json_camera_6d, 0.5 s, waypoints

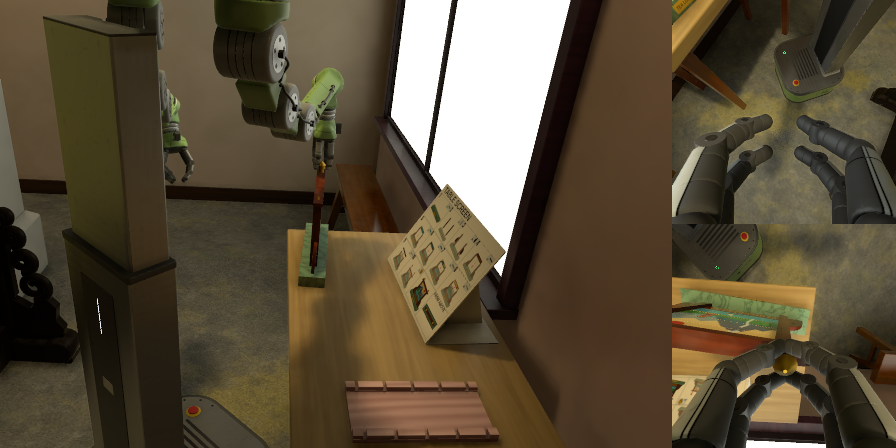R -45 -186 1701, -8 90 43, -18 -44 88, 0, tips 19 -4 146, 18 7 146, -18 7 146, -18 -4 146. L -526 -154 1808, 19 98 -3, -87 15 -47, 24, tips 19 20 146, 18 -20 147, -18 -20 146, -18 20 147. Base. Camera 842, 8 -90 -43
{"right": {"position": [-0.045, -0.186, 1.701], "rotation": [-0.981, 0.005, -0.193, -0.175, -0.435, 0.883], "gripper": 0.000, "thumb": [0.019, -0.004, 0.146], "index": [0.018, 0.007, 0.146], "middle": [-0.018, 0.007, 0.146], "ring": [-0.018, -0.004, 0.146]}, "left": {"position": [-0.526, -0.154, 1.808], "rotation": [0.457, -0.113, -0.882, -0.870, 0.150, -0.470], "gripper": 0.024, "thumb": [0.019, 0.020, 0.146], "index": [0.018, -0.020, 0.147], "middle": [-0.018, -0.020, 0.146], "ring": [-0.018, 0.020, 0.147]}, "base": [0.000, 0.000, 0.000]}

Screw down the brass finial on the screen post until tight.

{"right": {"position": [-0.045, -0.186, 1.701], "rotation": [-0.752, -0.335, 0.568, 0.655, -0.281, 0.701], "gripper": 0.000, "thumb": [0.019, -0.003, 0.144], "index": [0.018, 0.002, 0.143], "middle": [-0.018, 0.002, 0.143], "ring": [-0.018, 0.000, 0.143]}, "left": {"position": [-0.526, -0.154, 1.808], "rotation": [0.457, -0.113, -0.882, -0.870, 0.150, -0.470], "gripper": 0.024, "thumb": [0.019, 0.019, 0.147], "index": [0.018, -0.020, 0.147], "middle": [-0.018, -0.019, 0.146], "ring": [-0.018, 0.020, 0.147]}, "base": [0.000, 0.000, 0.000]}
